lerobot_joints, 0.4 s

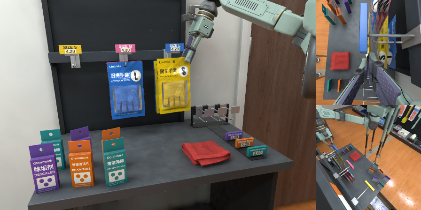R joints 58 97 -65 85 114 -98 136, 761 -56 1013, 8 41 -91, 98 -19 0, 1. Torso joints 603. Base. Camera 48 404 1056, 88 -41 -26, -43 -90 -2
{"j1.pos": 58.2, "j2.pos": 96.9, "j3.pos": -65.1, "j4.pos": 84.7, "j5.pos": 114.1, "j6.pos": -98.0, "j7.pos": 136.0, "grip.pos": 1, "t1.pos": 603.3, "forward.pos": 0.0, "left.pos": 0.0, "turn_left.pos": 0.0}

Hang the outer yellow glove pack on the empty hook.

{"j1.pos": 62.6, "j2.pos": 95.8, "j3.pos": -62.6, "j4.pos": 98.5, "j5.pos": 116.4, "j6.pos": -95.9, "j7.pos": 145.3, "grip.pos": 0, "t1.pos": 602.9, "forward.pos": -0.2, "left.pos": 0.0, "turn_left.pos": 0.0}
